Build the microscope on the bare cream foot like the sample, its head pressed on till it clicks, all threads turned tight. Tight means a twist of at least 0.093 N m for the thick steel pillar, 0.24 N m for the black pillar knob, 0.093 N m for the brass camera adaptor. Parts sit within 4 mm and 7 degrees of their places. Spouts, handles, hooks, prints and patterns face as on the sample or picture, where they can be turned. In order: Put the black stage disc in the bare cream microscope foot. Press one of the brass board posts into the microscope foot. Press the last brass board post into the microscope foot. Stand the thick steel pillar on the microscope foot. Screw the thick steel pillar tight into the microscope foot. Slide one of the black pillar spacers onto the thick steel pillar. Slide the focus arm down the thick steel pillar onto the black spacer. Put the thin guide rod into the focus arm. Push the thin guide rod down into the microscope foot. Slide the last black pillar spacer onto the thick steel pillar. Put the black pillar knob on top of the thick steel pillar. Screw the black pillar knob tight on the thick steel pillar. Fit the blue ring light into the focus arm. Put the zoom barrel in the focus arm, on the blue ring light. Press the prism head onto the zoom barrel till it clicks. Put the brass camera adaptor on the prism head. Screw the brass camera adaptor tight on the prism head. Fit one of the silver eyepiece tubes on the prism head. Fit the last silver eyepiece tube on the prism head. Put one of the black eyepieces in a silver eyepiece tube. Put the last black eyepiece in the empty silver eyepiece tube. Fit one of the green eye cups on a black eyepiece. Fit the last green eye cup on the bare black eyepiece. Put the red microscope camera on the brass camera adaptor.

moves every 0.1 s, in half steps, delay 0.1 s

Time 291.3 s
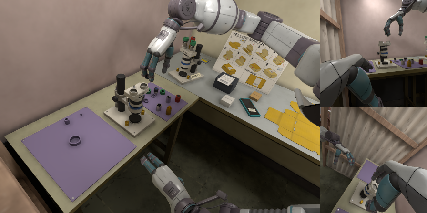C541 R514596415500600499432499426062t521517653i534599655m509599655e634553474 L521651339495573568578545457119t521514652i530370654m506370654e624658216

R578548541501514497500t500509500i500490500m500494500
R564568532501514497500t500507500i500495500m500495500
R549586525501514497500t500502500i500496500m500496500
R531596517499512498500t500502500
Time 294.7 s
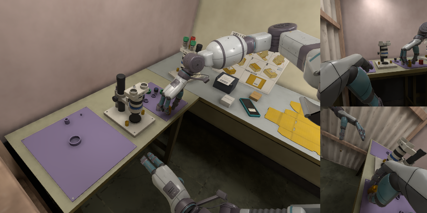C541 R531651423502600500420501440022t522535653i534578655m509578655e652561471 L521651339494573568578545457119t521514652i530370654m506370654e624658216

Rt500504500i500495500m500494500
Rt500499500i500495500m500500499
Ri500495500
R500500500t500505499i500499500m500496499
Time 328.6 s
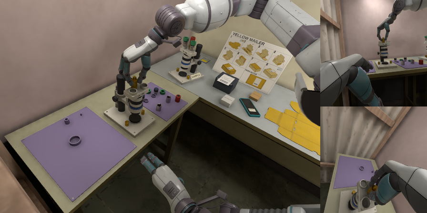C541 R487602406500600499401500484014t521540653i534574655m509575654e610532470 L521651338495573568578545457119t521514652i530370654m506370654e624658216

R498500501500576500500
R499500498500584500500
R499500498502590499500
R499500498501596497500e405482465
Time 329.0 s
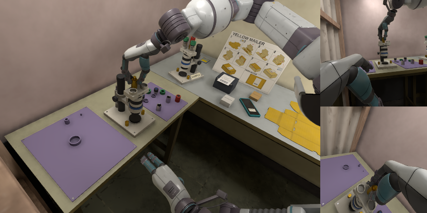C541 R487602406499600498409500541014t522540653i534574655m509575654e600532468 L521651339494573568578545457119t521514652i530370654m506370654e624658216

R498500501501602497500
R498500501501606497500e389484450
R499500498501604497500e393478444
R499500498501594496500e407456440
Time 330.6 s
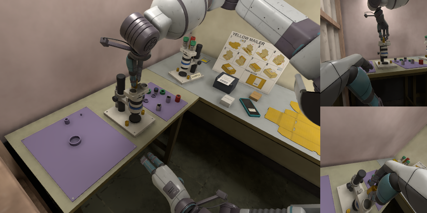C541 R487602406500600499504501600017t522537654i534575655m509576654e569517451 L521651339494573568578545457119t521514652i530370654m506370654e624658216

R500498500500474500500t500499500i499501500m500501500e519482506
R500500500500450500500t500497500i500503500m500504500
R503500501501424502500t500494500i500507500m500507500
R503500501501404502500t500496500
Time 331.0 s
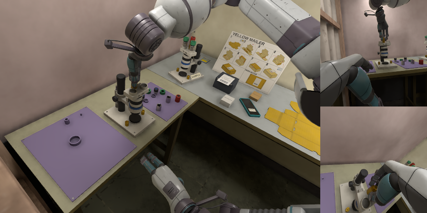C541 R487602406500600499479501598021t522536654i534578655m509578654e577516455 L521651338495573568578545457119t521514652i530370654m506370654e624658216

R503498503501394502500t500499500i500504500m500503500
R503498501501394502500e612532560
R503500501499400504500i500499500e603530546
R500500500499406504500
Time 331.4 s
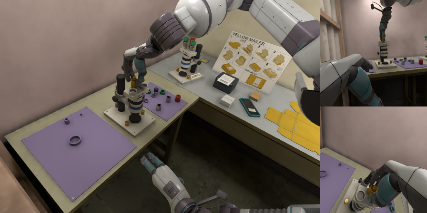C541 R487602406501600500419501558029t522533654i534583655m509583654e597521465 L521651339495573568578545457119t521514652i530370654m506370654e624658216

R501500502499414503500
R499500503499424503500e558516520
R499500503496430501500
R498500501498432501500
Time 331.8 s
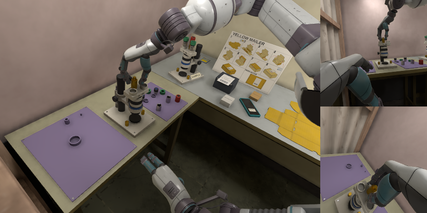C541 R487602406500600500400500496028t522534654i534582655m509583654e609525469 L521651339494573568578545457119t521514652i530370654m506370654e624658216

R499500503498436501500
R499500503499438503500
R499500503498438501500e498538507
R498500501498436501500e485556505 Le500500500
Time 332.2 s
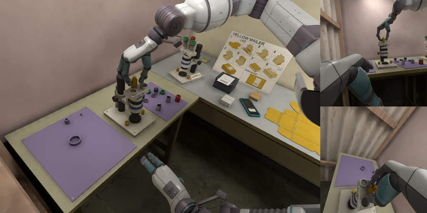C541 R487602406499600500412499452028t522534654i534582655m509583654e610530470 L521651339494573568578545457119t521514652i530370654m506370654e624658216

R498502501500434500500
R498502501500430500500
R499500498499422498500
R499500498499416498500e430526482
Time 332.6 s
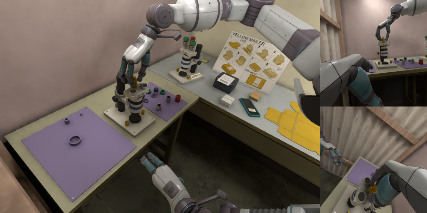C541 R487602406499600500441499419028t522534654i534582655m509583654e603539470 L521651339494573568578545457119t521514652i530370654m506370654e624658216

R497500499501416497500
R497500499502420499500
R499500498501444497500e441506478
R500500500499474498500
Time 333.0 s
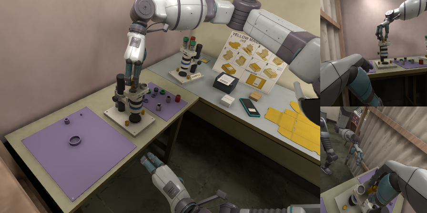C541 R487602406498600499495499400028t522534654i534582655m509583654e590542466 L521651339494573568578545457119t521514652i530370654m506370654e624658216

hold
R502500499
Rt500502500i500498500
Rt500505500i500495500m500496500
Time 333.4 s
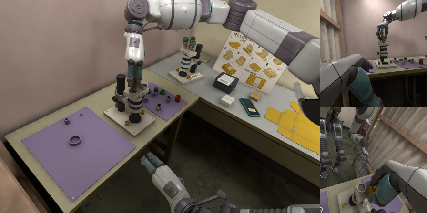C541 R487602406499600498501498400028t522534654i534582655m509583654e589542466 L521651339494573568578545457119t521514652i530370654m506370654e624658216

R500500500502502499500t500506500i500494500m500495500
Rt499506500i500494500
R502500499500502500500t499506500i500494500m500495500
Rt500500499m500495500
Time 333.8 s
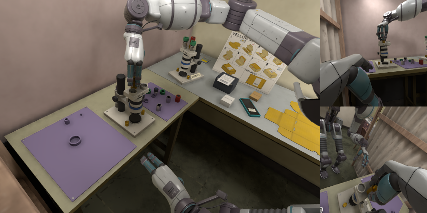C541 R487602406499600499500499400018t521539654i534576655m509578655e589542466 L521651339494573568578545457119t521514652i530370654m506370654e624658216

R500500500500502500500t501504499i499498499m500499500
Rt501510497i499496498m500498498
R500500500500502500500t502517495i499494497m500496497
R500500500t502518495i499492498m500494497
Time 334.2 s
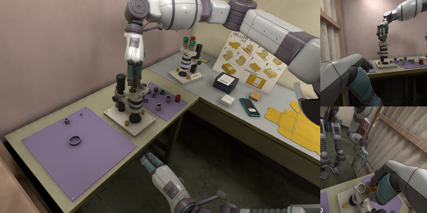C541 R487602406499600499498499400016t521539654i534574655m509577654e589542466 L521651339494573568578545457119t521514652i530370654m506370654e624658216

R500500500500502500500
R500500500500520500500i498492498
R500500500500544500500i498492497e541490515
R503500501500566500500
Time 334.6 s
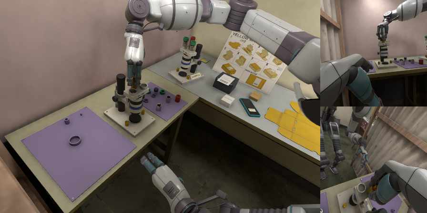C541 R487602406500600499488499401014t521541653i534574655m509577654e593541467 L521651339495573568578545457119t521514652i530370654m506370654e624658216

R502500499498580501500
R500500500496584501500e571476520
R500498500496578501500
R500498500498570501500
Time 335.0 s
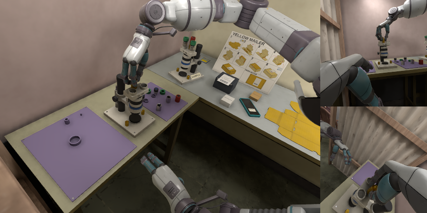C541 R487602406500600499437499422014t521541653i534574655m509577654e606537470 L521651339495573568578545457119t521514652i530370654m506370654e624658216

R502500499498566501500
R500498500499566503500e523470500
R502498499501564502500
R502500499500564500500e504490499
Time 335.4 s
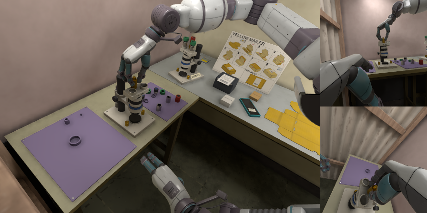C541 R487602406500600499406499466014t521541653i534574655m509577654e611531470 L521651339494573568578545457119t521514652i530370654m506370654e624658216

R500500500500568500500e492528503
R500500500500574500500e480550503 Le501498497
R499500503500578500500e466558499 Le497496499
R500500500500580500500
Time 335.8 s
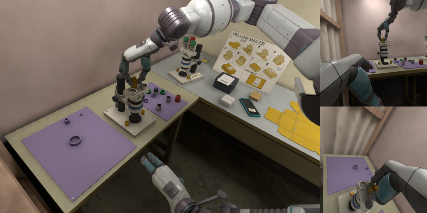C541 R487602406500600498400500510014t519541653i534574655m509578654e608539471 L521651339494573568578545457119t521514652i530370654m506370654e624658216

R500498500502580499500t506515496m499492497
R500498500502558499500
R499500503502528499500t508514496i499495498m499489496
hold
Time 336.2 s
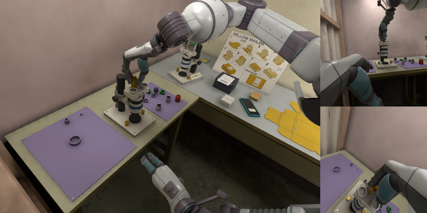C541 R487602406499600498416500553013t517542653i534572654m509580655e599541469 L521651338495573568578545457119t521514652i530370654m506370654e624658216

Rt510515496
hold
hold
R500500500499520498500t511521493i498492497m499486494
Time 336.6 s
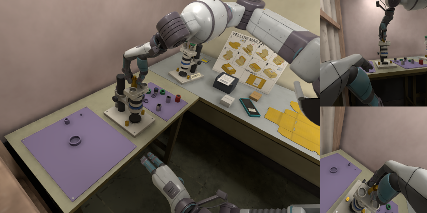C541 R487602406499600499416500554013t517542653i534572654m509580655e598541469 L521651339494573568578545457119t521514652i530370654m506370654e624658216

R500500500499544498500t511522493m499485494
R499500498500542500500
R499500498502522499500
hold
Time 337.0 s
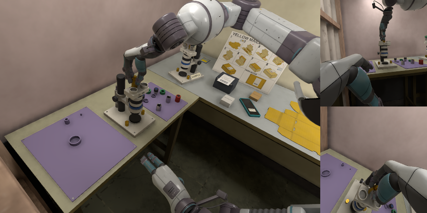C541 R487602406499600499430500571011t519543653i534569653m508580655e591541466 L521651338495573568578545457119t521514652i530370654m506370654e624658216

hold
Rt507514496i499497499m500489496
R501498502500504500500t502503499i500499500m500497499
Rt500499500i500501500m499500500
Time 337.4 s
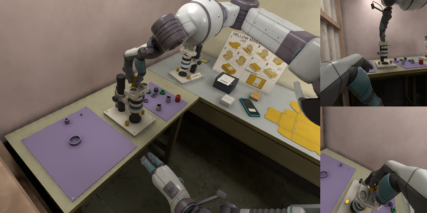C541 R487602406499600499430500572011t519543653i534569653m509580655e591540466 L521651339494573568578545457119t521514652i530370654m506370654e624658216

Rm499500500
Ri500502500m500501500
R500498500500502500500t500499500i500502500
R500492500t500497500i500505500m500503500
